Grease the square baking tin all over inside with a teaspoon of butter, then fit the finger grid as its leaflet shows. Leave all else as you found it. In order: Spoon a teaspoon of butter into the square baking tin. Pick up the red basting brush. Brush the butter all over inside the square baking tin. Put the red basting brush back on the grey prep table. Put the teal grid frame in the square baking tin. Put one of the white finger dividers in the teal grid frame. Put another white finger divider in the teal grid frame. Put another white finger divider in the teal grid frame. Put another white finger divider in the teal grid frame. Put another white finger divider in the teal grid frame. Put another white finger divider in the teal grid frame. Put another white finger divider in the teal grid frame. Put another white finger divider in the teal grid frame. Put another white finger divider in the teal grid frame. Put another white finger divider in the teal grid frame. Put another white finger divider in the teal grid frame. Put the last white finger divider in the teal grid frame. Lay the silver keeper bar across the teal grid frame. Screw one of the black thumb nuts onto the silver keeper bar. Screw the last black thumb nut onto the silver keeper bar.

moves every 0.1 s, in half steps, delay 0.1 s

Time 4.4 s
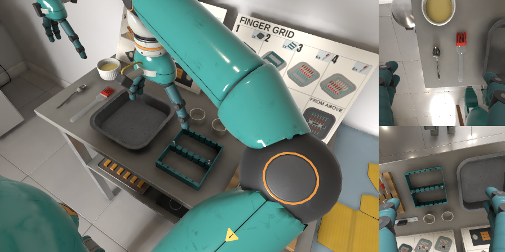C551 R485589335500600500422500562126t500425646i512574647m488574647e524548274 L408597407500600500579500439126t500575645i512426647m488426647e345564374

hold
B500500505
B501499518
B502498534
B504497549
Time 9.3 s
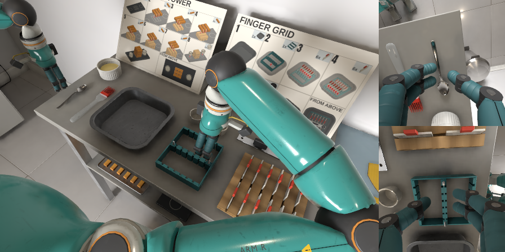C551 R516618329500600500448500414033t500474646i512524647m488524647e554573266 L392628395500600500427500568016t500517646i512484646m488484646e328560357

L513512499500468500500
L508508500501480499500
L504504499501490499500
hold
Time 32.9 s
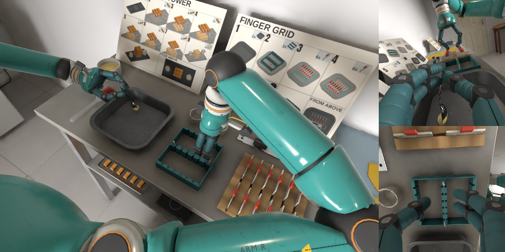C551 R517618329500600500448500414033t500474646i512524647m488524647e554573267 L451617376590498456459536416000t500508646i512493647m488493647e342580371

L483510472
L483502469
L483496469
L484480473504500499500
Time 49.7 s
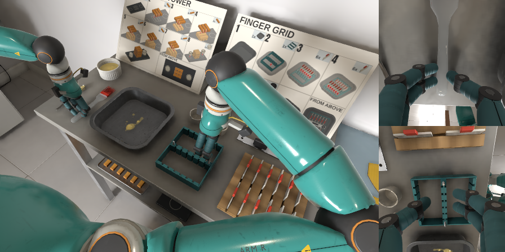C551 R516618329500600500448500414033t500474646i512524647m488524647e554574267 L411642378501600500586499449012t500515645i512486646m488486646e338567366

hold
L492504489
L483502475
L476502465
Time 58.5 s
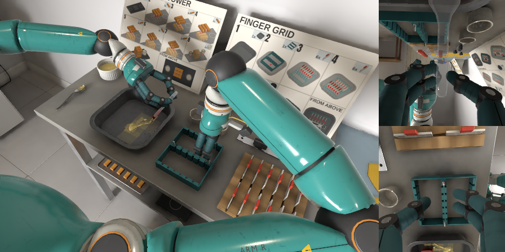C551 R517618329500600500448500414033t500474646i512524647m488524647e554573267 L489611366578541452553499585012t500515644i512486646m488486646e371576374

L476498533500498497500
L458502531501500501500
L449504531504500504500
L449506531503500506500
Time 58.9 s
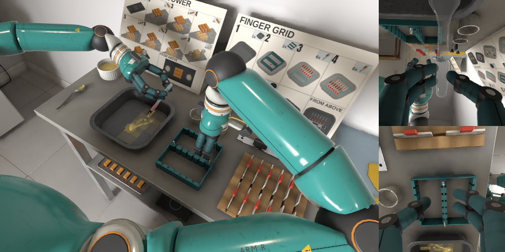C551 R516618329500600500448500414033t500474646i512524647m488524647e554573266 L483610373578541453552499585012t500515644i512487646m488486646e368579375

L450504530503500506500
L450504530503500506500
L450502524504500504500
L452504514504500504500e466488494
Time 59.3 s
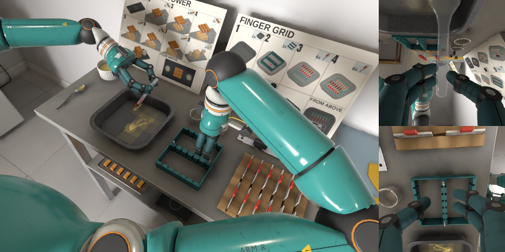C551 R517618329500600500448500414033t500474646i512524647m488524647e554573266 L472611379577545454552499586012t500515644i512487646m488486646e360578374

L462504490e463486491
L473500467e466486491
L489500460499502499500e476490493
L506498460e492496497
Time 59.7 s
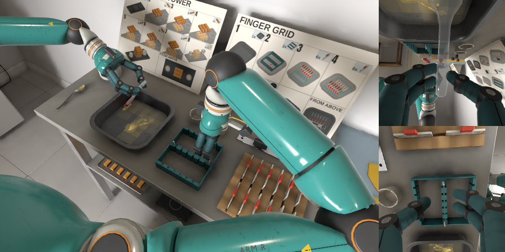C551 R516618329500600500448500414033t500474646i512524647m488524647e554573266 L464612376576547455552498585012t500515644i512487646m488486646e352575372

L527498462496500496500
L544496467494500494500
L551498469497500494500
L551498469497500494500
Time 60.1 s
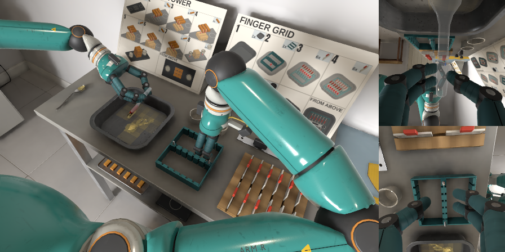C551 R516618329500600500448500414033t500474646i512524647m488524647e554573267 L471611368577544453552499585012t500515644i512487646m488486646e354575373

L551496469496500493500
L550498470496500493500t500474486m500526487
L547498470496500493500
L540498469497500494500
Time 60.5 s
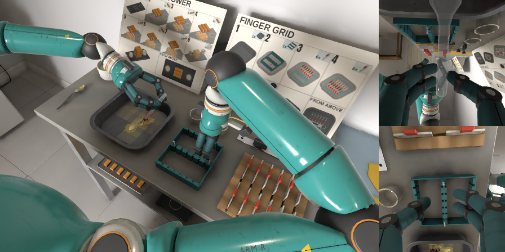C551 R516618329500600500448500414033t500474646i512524647m488524647e554573267 L482610361579539452553499585012t500515644i512487646m488486646e362577374

L514500463
L487500459
L472500466
L465502479
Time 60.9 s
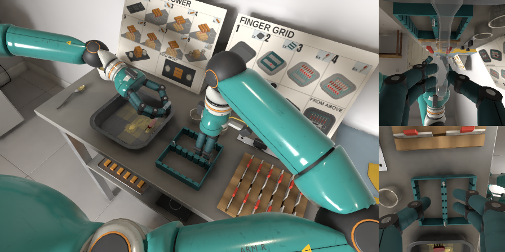C551 R516618329500600500448500414033t500474646i512524647m488524647e554573267 L483610353579538452553498585012t500515644i512487645m488486646e364577374

L456504501500500503500
L452504523503500506500e460484491
L450504530503500506500
L449504531503500506500
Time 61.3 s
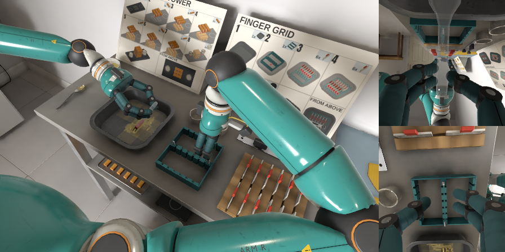C551 R516618329500600500448500414033t500474646i512524647m488524647e554573266 L474610355578540453552498585012t500515644i512487645m488487646e356575373

L449504531503500506500
L449502531503500506500
L450504530503500506500
L452504525504502504500
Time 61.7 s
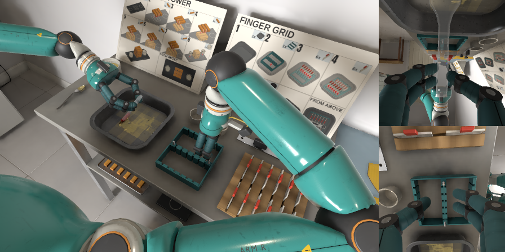C551 R516618329500600500448500414033t500474646i512524647m488524647e554573266 L463611361577545454552499586012t500515644i512487645m488487646e347573371

L459502501503502503500
L467502476
L477500460
L492500458
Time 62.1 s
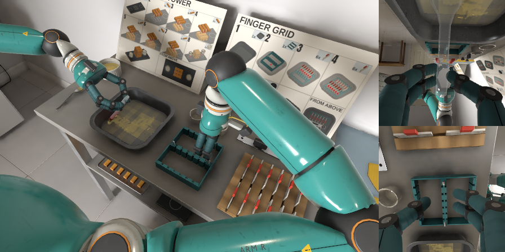C551 R516618329500600500448500414033t500474646i512524647m488524647e554573266 L454612360576547454552499585012t500515644i512487645m488486646e339573368

L516498462497500497500
L535498470497500494500e527494507
L530498482e524496507
L511498492499500499500
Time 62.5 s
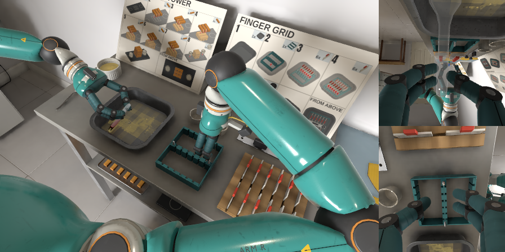C551 R516618329500600500448500414033t500474646i512524647m488524647e554573267 L458611353577545454552498585012t500515644i512487645m488486646e340571368

L500500500
hold
hold
L523500486499500499500
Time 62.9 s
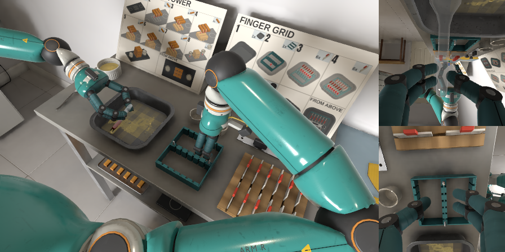C551 R516618329500600500448500414033t500474646i512524647m488524647e554573266 L459611352577544454552499585012t500515644i512487645m488486646e341572368

L544498473497500494500
L551496469496500493500
L550498470496500493500
L550498470497500494500
